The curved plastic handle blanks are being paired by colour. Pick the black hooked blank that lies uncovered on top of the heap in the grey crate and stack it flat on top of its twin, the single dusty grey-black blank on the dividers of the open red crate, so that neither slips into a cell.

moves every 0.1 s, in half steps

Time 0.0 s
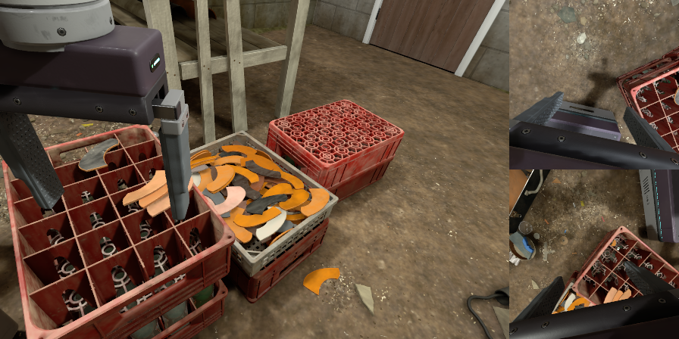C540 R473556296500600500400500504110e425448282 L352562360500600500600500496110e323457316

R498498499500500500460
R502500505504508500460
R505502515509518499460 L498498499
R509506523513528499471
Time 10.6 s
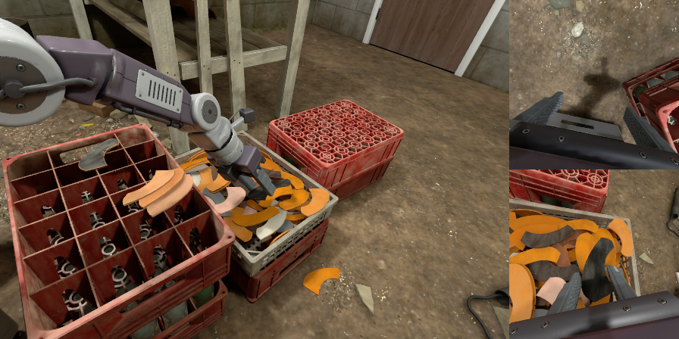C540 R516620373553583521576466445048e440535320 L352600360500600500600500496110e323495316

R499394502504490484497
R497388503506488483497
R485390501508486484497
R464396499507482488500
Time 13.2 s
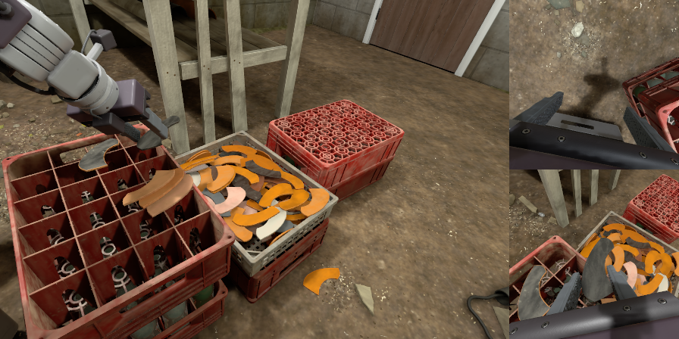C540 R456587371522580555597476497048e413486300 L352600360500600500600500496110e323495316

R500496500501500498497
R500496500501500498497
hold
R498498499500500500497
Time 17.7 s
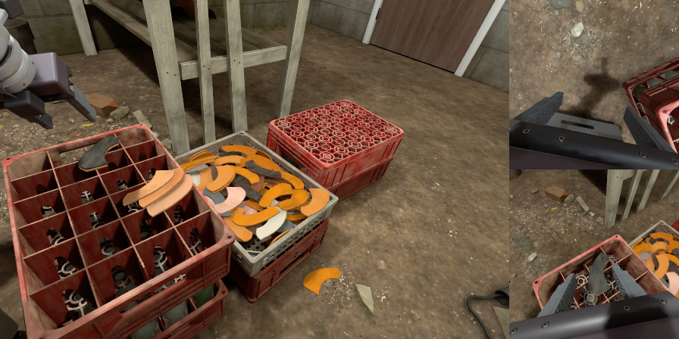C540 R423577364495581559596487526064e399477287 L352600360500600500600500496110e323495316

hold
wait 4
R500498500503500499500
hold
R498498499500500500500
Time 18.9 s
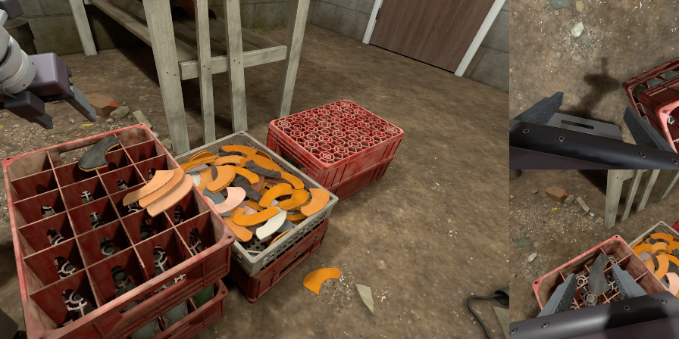C540 R423577364495581559596487526064e399477287 L352600360500600500600500496110e323495316

hold
hold
hold
hold
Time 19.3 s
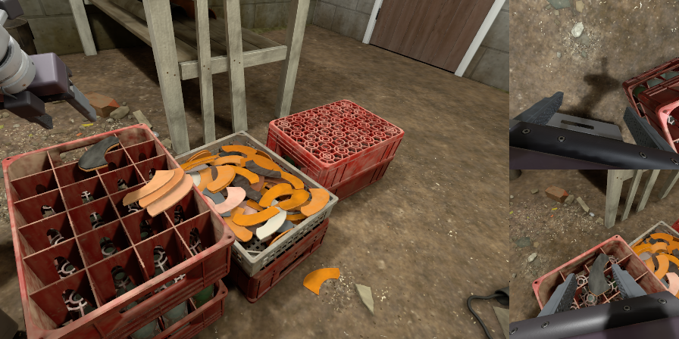C540 R423577364495581559596487526064e399477287 L352600360500600500600500496110e323495316

done
